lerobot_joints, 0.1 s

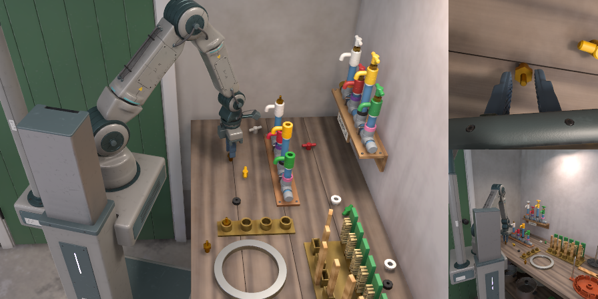R joints 44 40 1 120 -2 20 17, 371 -295 803, 1 -1 -100, -85 -52 0, 26. Torso joints 523. Base. Camera -893 -564 1898, 75 17 -64, 23 -97 1
{"j1.pos": 44.4, "j2.pos": 39.6, "j3.pos": 1.0, "j4.pos": 120.3, "j5.pos": -1.9, "j6.pos": 19.6, "j7.pos": 16.8, "grip.pos": 24, "t1.pos": 523.4, "forward.pos": 0.0, "left.pos": 0.0, "turn_left.pos": 0.0}

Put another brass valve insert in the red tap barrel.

{"j1.pos": 44.5, "j2.pos": 39.7, "j3.pos": 1.2, "j4.pos": 120.3, "j5.pos": -2.1, "j6.pos": 19.6, "j7.pos": 16.4, "grip.pos": 0, "t1.pos": 523.4, "forward.pos": 0.0, "left.pos": 0.0, "turn_left.pos": 0.0}
